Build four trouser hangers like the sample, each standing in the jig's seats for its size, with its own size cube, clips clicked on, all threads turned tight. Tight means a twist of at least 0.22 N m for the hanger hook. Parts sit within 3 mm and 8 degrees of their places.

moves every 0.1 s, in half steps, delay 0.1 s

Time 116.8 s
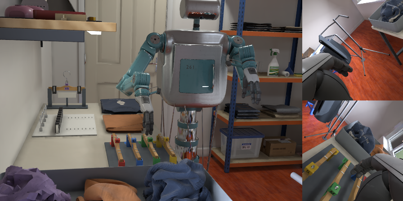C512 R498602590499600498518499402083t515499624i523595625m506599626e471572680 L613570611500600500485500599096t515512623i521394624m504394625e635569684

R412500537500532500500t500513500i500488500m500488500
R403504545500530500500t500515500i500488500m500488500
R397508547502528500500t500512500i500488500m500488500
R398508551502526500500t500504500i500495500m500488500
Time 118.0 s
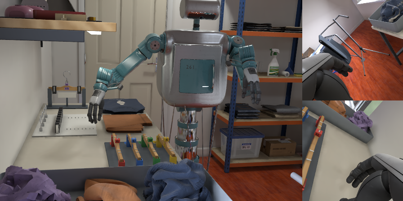C512 R439604623499600499465498406032t515523624i523570625m506572625e450569717 L613570611500600500485500599096t515512623i521394624m504394625e635569684

R417506579500520500500
R420506583500518500500
R422506584502518502500
R426506588502520502500
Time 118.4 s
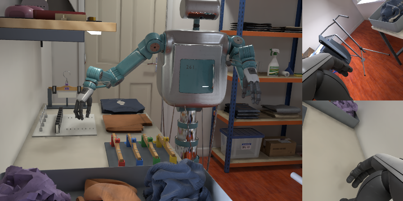C512 R424605637500600498454498411033t515523624i523571625m506571625e450569731 L613570611500600500485500599096t515512623i521394624m504394625e635569684

R429506590500520500500
R433506593500520500500
R436506597502520500500
R440506598502520500500
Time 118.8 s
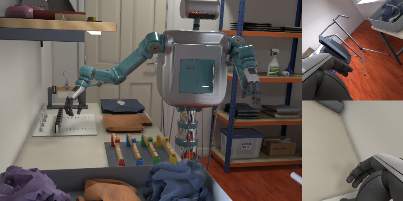C512 R407606658499600499441499419033t515523624i523571625m506571625e453568743 L613570611500600500485500599096t515512623i521394624m504394625e635569684

R442506600500522500500
R446506600500522500500
R446506602500522500500
R451506603500524500500
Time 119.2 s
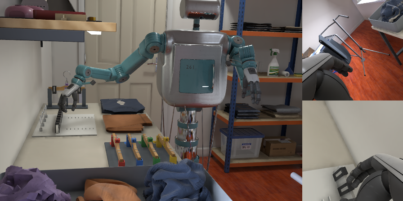C512 R395607679500600499429499429033t515523624i523571625m506571625e457567752 L613570611500600500485500599096t515512623i521394624m504394625e635569684

R453508605502524502500
R453506605502526500500
R453506607500528500500
R455508606500528500500
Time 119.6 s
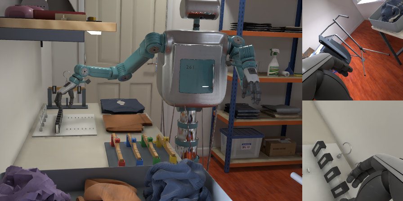C512 R385608701500600499418499443033t515523624i523571625m506571625e461565760 L613570611500600500485500599096t515512623i521394624m504394625e635569684

R457508606500530500500
R457508602502532500500
R460508596502534500500
R472508578500532502500
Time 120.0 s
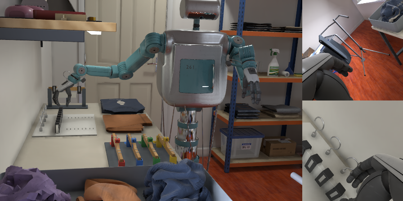C512 R377610721500600499409500459033t515523624i523571625m506571625e463563764 L613570611500600500485500599096t515512623i521394624m504394625e635569684

R482510563500528502500
R482520551502516500500
R477528543502506500500
R483520526
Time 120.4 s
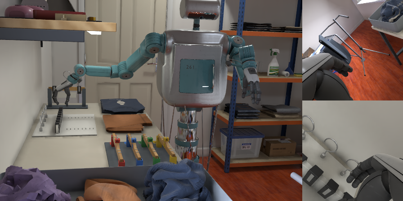C512 R371612738500600499402500480033t515523624i523571625m506571625e463563764 L613570611500600500485500599096t515512623i521394624m504394625e635569684

hold
hold
hold
hold
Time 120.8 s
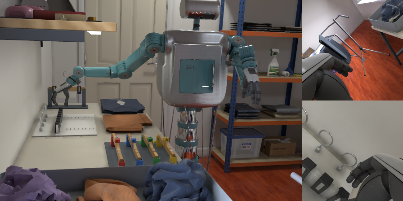C512 R369615741500600500402500480033t515523624i523571625m506571625e462562764 L613570611500600500485500599096t515512623i521394624m504394625e635569684

R498518502
R498534502500498500500
R498536500
R500528500
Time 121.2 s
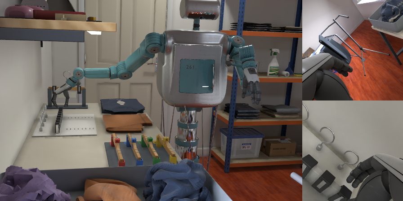C512 R369618741500600500402500480033t515523624i523571625m506571625e462563763 L613570611500600500485500599096t515512623i521394624m504394625e635569684

R500516500
hold
R500500500
Rt500501500i500499500m500498500
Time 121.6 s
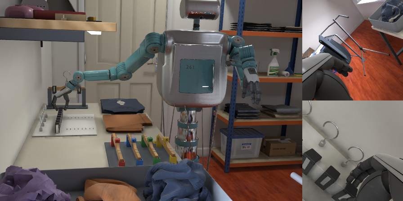C512 R368622741500600500402500479033t515523624i523571625m506571625e462564761 L613570611500600500485500599096t515512623i521394624m504394625e635569684

Rt500504500i500497500m500496500
Rm500496500
Ri500497500m500496500
Rt500503500i500497500m500496500
Rt500503500i500497500m500496500
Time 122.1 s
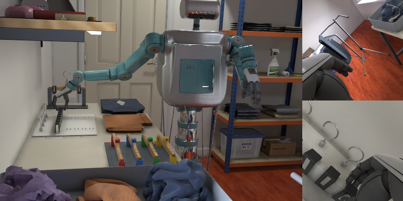C512 R369622741500600500402500479026t515526624i523568625m506567625e462564761 L613570611500600500485500599096t515512623i521394624m504394625e635569684

Ri500497500m500495500
Rt500503500i500497500m500495500
Rt500503500i500497500m501500500
Rt500499501i500497501m500501500
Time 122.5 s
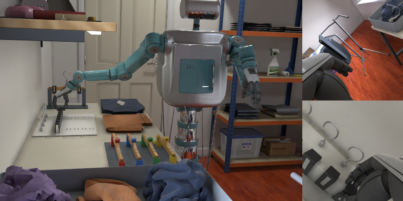C512 R368622741500600500402500479019t516529624i523564625m506563626e462564761 L613570611500600500485500599096t515512623i521394624m504394625e635569684

Rt500498500i500496500
Rt500503499i500500499m500497499
Rt500507498i500498498m500495498
Rt501511497i499497498m500493498
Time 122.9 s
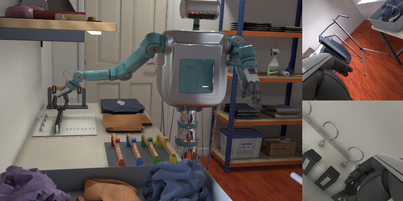C512 R368622741500600500402500479019t516529624i524563625m507563625e462564761 L613570611500600500485500599096t515512623i521394624m504394625e635569684

R500496500
R500468500
R500434500i500496499
R501408494
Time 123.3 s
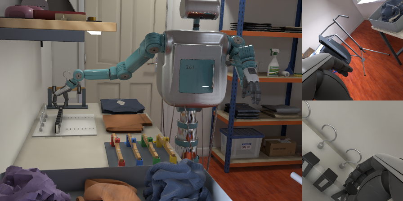C512 R368620741500600500402500479016t516531624i523563625m507562625e462564762 L613570611500600500485500599096t515512623i521394624m504394625e635569684

R500396482t500509498
R500408452
R502430421
R507460398
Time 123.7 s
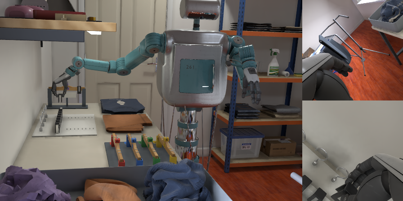C512 R369599735499600500402499479016t516530624i524562625m507562625e460558766 L613570611500600500485500599096t515512623i521394624m504394625e635569684

R512482388
R515496383
R517498383
R522500384
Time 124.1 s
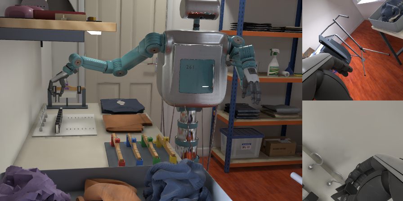C512 R371595715500600500402500480016t516530624i524562625m507562625e455558759 L613570611500600500485500599096t515512623i521394624m504394625e635569684

R526500386
R532500389
R536500389
R541500390e477500444
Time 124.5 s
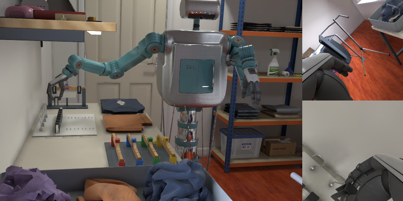C512 R377595688499600500402499480016t516530624i524562625m507562625e449561748 L613570611500600500485500599096t515512623i521394624m504394625e635569684

R545500394e477496444
R551498397
R556498398
R560500400
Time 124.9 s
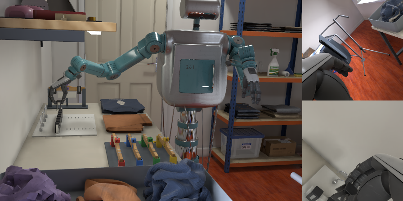C512 R386595666499600500402499480016t516530624i524562625m507562625e445561736 L613570611500600500485500599096t515512623i521394624m504394625e635569684

R564500403
R569500407500500500500e488490435
R573500410
R576500414
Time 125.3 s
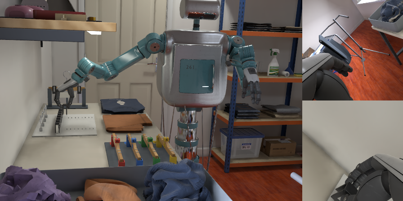C512 R400595645499600500402499480016t516530624i524562625m507562625e442560723 L613570611500600500485500599096t515512623i521394624m504394625e635569684

R580500417
R585500421
R589500424
R592500430
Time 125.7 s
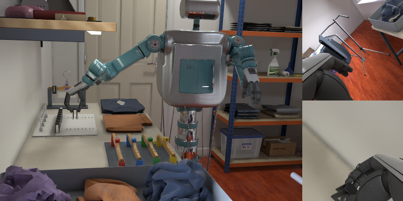C512 R415595630499600500402499480016t516530624i524562625m507562625e443559708 L613570611500600500485500599096t515512623i521394624m504394625e635569684

R596500433i499497500
R599500437
R601500441
R604502445
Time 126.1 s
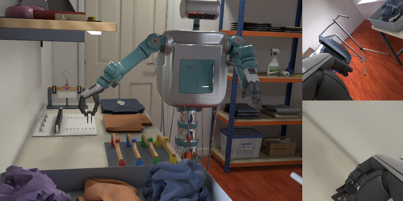C512 R437595614499600500402499480016t516531624i523563625m507562625e451563692 L613570611500600500485500599096t515512623i521394624m504394625e635569684

R604504446500500500500
R603516453
R596530462
R569548473
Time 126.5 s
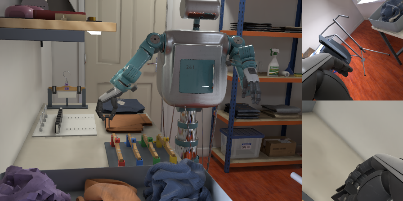C512 R458597604499600500402499480016t516531624i523563625m507562625e464566679 L613570611500600500485500599096t515512623i521394624m504394625e635569684

R538554485e529512492
R513538494e510506501
R502516500
hold
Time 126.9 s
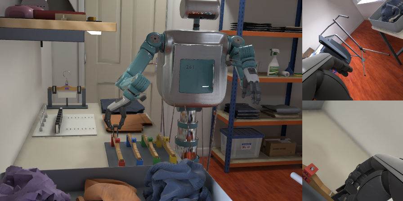C512 R466606601499600500402499480016t516531624i523563625m507562625e472569676 L613570611500600500485500599096t515512623i521394624m504394625e635569684

R500500500
hold
R500500500498498502500
R502502498499492506500
R502504498499492506500
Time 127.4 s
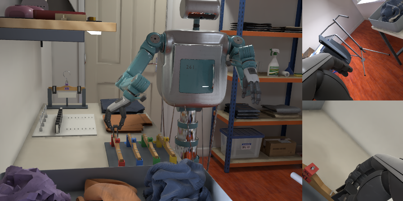C512 R466606601499600499402498479016t516531624i523563625m507562625e472569676 L613570611500600500485500599096t515512623i521394624m504394625e635569684

R500506500t499508498i500497499m499494497
R498508500500498500500
R500510500
R500510500
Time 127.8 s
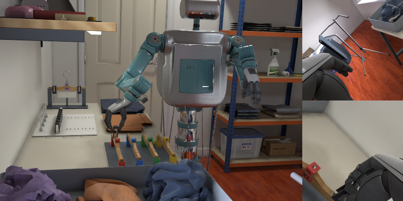C512 R466607600496600499403496476016t515530624i523562625m506561625e471570677 L613570611500600500485500599096t515512623i521394624m504394625e635569684

R500510500
R500508500
hold
hold
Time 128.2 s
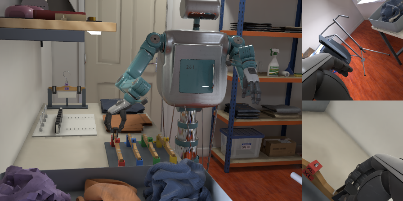C512 R466609600496600499403496475016t515530624i523562625m506561625e471570677 L613570611500600500485500599096t515512623i521394624m504394625e635569684

hold
R500518500t501518494i499493498m500490496
R498538500498500498500t502530487i498487495m499485492
R498546500t503535484i498484494m499482491
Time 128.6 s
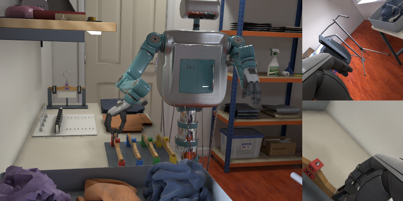C512 R466612600496600499403496475016t515531624i523562625m506561625e472570677 L613570611500600500485500599096t515512623i521394624m504394625e635569684

R498540500498502498500t503535484i498483494m499481491
R500534500
R500530500
R500526500t504535483i497485494
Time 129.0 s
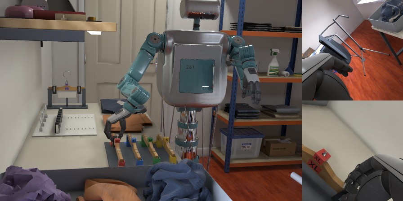C512 R466619600497600498403497476014t515531624i524561625m507561625e473573679 L613570612500600500485500599096t515512623i521394624m504394625e635569684

R498534500
R498536500
R500536500
R500536500
hold
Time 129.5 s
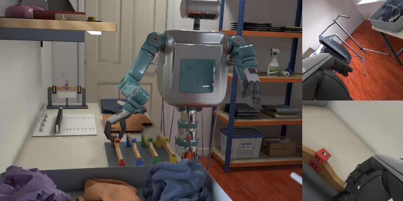C512 R466619600497600496403496477014t515531623i524560624m507560624e474573679 L613570612500600500485500599096t515512623i521394624m504394625e635569684

hold
R500516502t504530488i498488495m498486494
R500500502t502520494i499492498m499491497
R500498500t500507498i499497499m500496499
Rt500499500i499500500m501500500
Ri500501499m500501499
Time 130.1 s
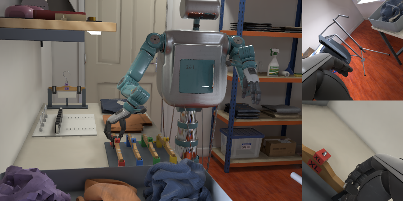C512 R466619600497600498403497476015t515530624i524561625m507561625e474573679 L613570611500600500485500599096t515512623i521394624m504394625e635569684

Rt500499500i500501500m500501499
Rt500499500i500502500m500502500
Rt500495500i500506500m500506500
Rt500492500i500508500m500509500
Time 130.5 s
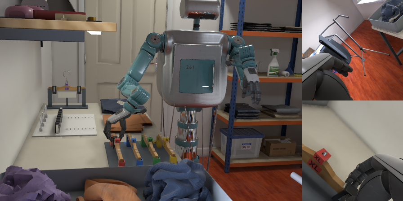C512 R466619601497600498403497476020t515528624i523563625m507563625e474573679 L613570611500600500485500599096t515512623i521394624m504394625e635569684

Rt500494500m499507500
Rt500497501
R500494500i500501501
R498470500
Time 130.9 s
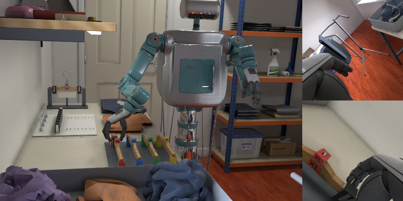C512 R466619601497600498403497476034t515522624i523571625m507571625e474573679 L613570611500600500485500599096t515512623i521394624m504394625e635569684

R492442503t500501500e476484499
R466434518
R438442536
R418468551
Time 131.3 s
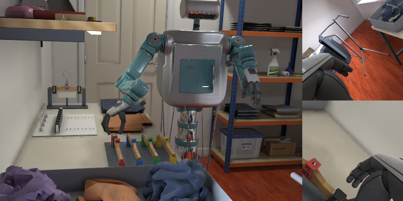C512 R463609602497600497403497476034t515522625i523571626m507571625e469570680 L613570611500600500485500599096t515512623i521394624m504394625e635569684

R411490558
R407502560502502498500
R407504562
R409504564
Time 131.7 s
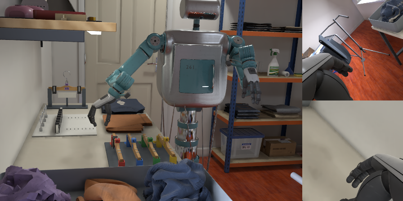C512 R445605614498600498403497477034t515522624i523571626m507571625e456568692 L613570611500600500485500599096t515512623i521394624m504394625e635569684

R410506568
R412504570e453468576
R415504573
R419504575502502500500
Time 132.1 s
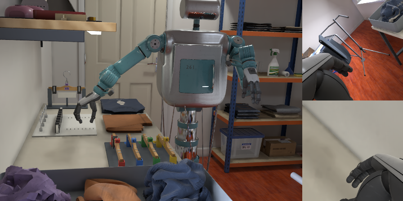C512 R426606628498600498403498477034t515522624i523571626m507571625e445562708 L613570611500600500485500599096t515512623i521394624m504394625e635569684

R421506579
R424506582
R428506586
R430504587
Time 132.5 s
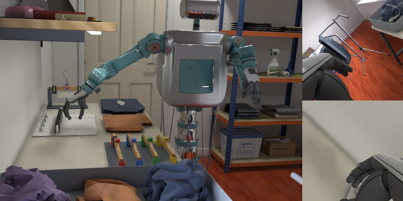C512 R410607644499600499403499477034t515522624i523571626m507571625e442559724 L613570611500600500485500599096t515512623i521394624m504394625e635569684

R433504591500502500500
R437506593e511492569
R441506594e513488567
R446504598e516488564
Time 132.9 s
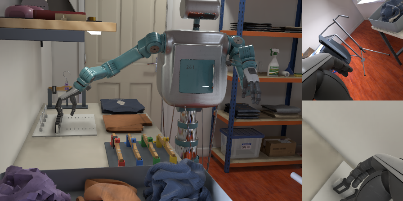C512 R396608663499600498402499478034t515522624i523571626m507571625e444558739 L613570611500600500485500599096t515512623i521394624m504394625e635569684

R448504599502502500500e520490562
R452506601e521488558
R457506602e525492555
R459504604e534506548
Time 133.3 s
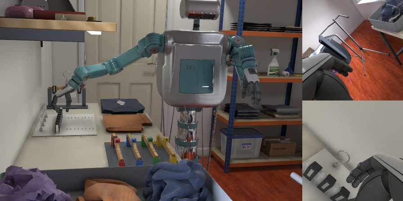C512 R385609683499600499402499479034t515522624i523571626m507571625e448555752 L613570611500600500485500599096t515512623i521394624m504394625e635569684

R463506605500502500500e536510542
R465506605e537514536
R469508607502502500500e530506532
R475508606e530508528
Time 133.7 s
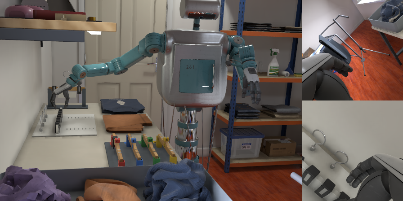C512 R377610705500600499402499479034t515522624i523571626m507571625e455557761 L613570611500600500485500599096t515512623i521394624m504394625e635569684

R479512603e529510525
R480522583500502500500
R481526555
R487518526
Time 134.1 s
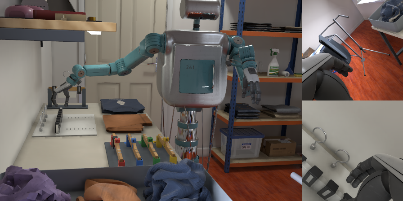C512 R373613726500600500402500480034t515522624i523571626m507571625e460558766 L613570611500600500485500599096t515512623i521394624m504394625e635569684

R495508509
hold
hold
hold
R500516500
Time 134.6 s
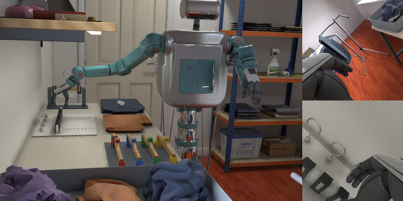C512 R371615730500600500402500481034t515522624i523571626m507571625e460558766 L613570611500600500485500599096t515512623i521394624m504394625e635569684

R500532500500498500500
R500536500
R500528500
hold
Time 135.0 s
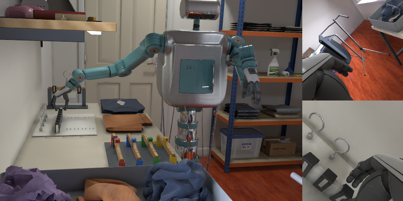C512 R371620730500600500402500480034t515522624i523571626m507571625e460560764 L613570611500600500485500599096t515512623i521394624m504394625e635569684

R500504500
hold
Rt500505500i500494500m500496501
hold
R500500500t500505500i500494500m500496501
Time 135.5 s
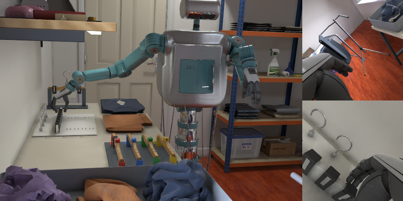C512 R371622730500600500402500480032t515523624i523570626m507571625e460561763 L613570611500600500485500599096t515512623i521394624m504394625e635569684

Rt500505500i500494500m500494500
Rt500505500i500494500m500494500
Ri500493500m500494500
Rt500500499i500499500m500494500
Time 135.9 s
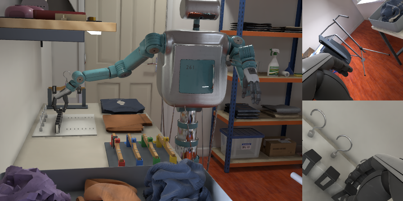C512 R371622730500600500402500480020t515529625i524563626m507565626e460561763 L613570611500600500485500599096t515512623i521394624m504394625e635569684

Rt500504499i500496499m500498499
R502502500502500500500t501508498i499494498m500497498
Rt501512497i499492497m499496497
R500482500m499495497
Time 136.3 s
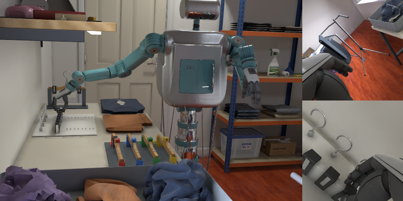C512 R371622730500600501402500480017t515530624i524562626m507562626e460561763 L613570611500600500485500599096t515512623i521394624m504394625e635569684

R500452502
R504420498
R509400491i499494498e502482518
R523404473e505494509
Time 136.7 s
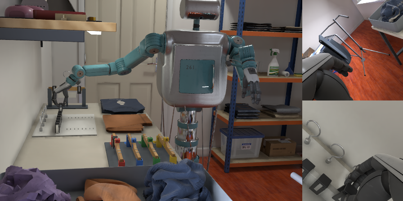C512 R371610729500600501402500480016t515530624i524561626m506562625e460557766 L613570611500600500485500599096t515512623i521394624m504394625e635569684

R542430446
R554460421
R561482406
R558494400
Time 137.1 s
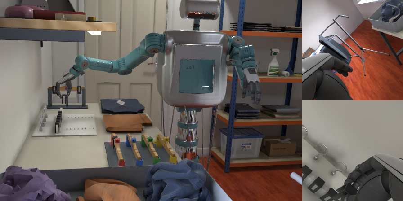C512 R380597717499600501402499480016t515530624i524561626m506562625e461557767 L613570611500600500485500599096t515512623i521394624m504394625e635569684

R555498396
R551498395
R551498395
R553498394e471512447
